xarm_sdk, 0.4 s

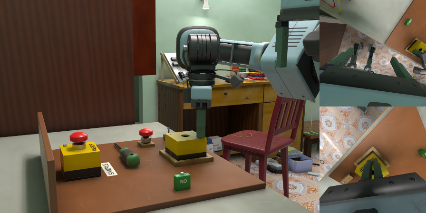R 349 -353 87, 0 0 -100, 71 71 0, 8. L 359 -69 275, 0 0 -100, 0 -100 0, 110. Base. Camera 936 244 312, -60 -78 -19, -79 61 -1
right.set_servo_cartesian([348.8, -353.0, 87.4, -179.9, 0.2, 134.9])
right.set_gripper_position(59)
left.set_servo_cartesian([359.2, -68.7, 274.6, 180.0, 0.0, 0.0])
left.set_gripper_position(850)
base.move(0.0, 0.0, 0.0)

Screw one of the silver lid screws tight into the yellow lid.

right.set_servo_cartesian([348.9, -353.0, 87.5, -179.9, 0.2, 83.3])
right.set_gripper_position(0)
left.set_servo_cartesian([359.2, -68.7, 274.7, 180.0, 0.0, 0.0])
base.move(-0.1, 0.0, 0.0)
